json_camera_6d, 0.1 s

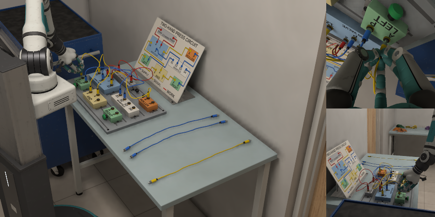R -442 -209 2552, 48 55 68, -24 -67 70, 7, tips 0 -12 147, 12 -4 147, 8 9 147, -6 9 147, -10 -4 147. Base. Camera 1346, 0 -83 -55
{"arm": {"position": [-0.442, -0.209, 2.552], "rotation": [-0.841, 0.506, 0.191, -0.242, -0.667, 0.705], "gripper": 0.007, "thumb": [0.000, -0.012, 0.147], "index": [0.012, -0.004, 0.147], "middle": [0.008, 0.009, 0.147], "ring": [-0.006, 0.009, 0.147], "little": [-0.010, -0.004, 0.147]}, "base": [0.000, 0.000, 0.000]}

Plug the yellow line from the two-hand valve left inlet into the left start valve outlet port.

{"arm": {"position": [-0.440, -0.207, 2.558], "rotation": [-0.842, 0.505, 0.192, -0.240, -0.669, 0.704], "gripper": 0.000, "thumb": [0.000, -0.011, 0.146], "index": [0.010, -0.003, 0.146], "middle": [0.006, 0.008, 0.147], "ring": [-0.007, -0.002, 0.143], "little": [-0.001, 0.004, 0.141]}, "base": [0.000, 0.000, 0.000]}
